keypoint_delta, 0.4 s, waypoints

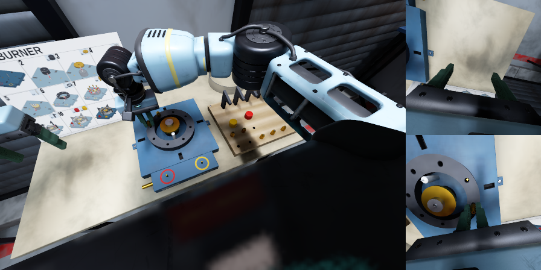R -197 393 300, -1 100 -1, -93 -1 -37, 13. L -414 310 148, 0 100 0, -93 0 -37, 87. Base. Head -22 58. Camera 447, 0 85 53, 100 0 0

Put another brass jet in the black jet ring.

R499512499490500497514500507 L500499500496501498504501503 B501500500 E500500
